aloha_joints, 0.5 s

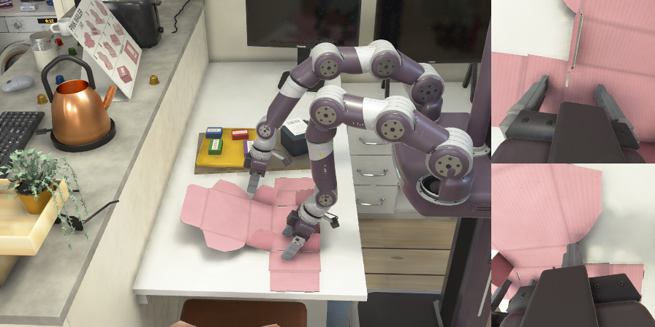R joints -8 56 20 72 21 19 -14, 571 -84 72, 25 14 -96, 5 -99 -13, 0. L joints -14 61 12 114 12 -36 2, 451 123 20, 49 0 -87, 0 -100 0, 92. Torso joints 710. Base. Camera 410 1380 1164, 10 -82 -56, -100 -8 -5
[-0.248, 1.061, 0.218, 1.991, 0.212, -0.629, 0.040, 0.98, -0.137, 0.978, 0.346, 1.248, 0.371, 0.326, -0.236, 0.00, 0.710, 0.000, 0.000, 0.000]

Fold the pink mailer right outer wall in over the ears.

[-0.245, 1.087, 0.218, 1.967, 0.208, -0.629, 0.040, 0.98, -0.147, 0.839, 0.427, 1.382, 0.436, 0.277, -0.294, 0.00, 0.709, 0.000, 0.000, 0.000]
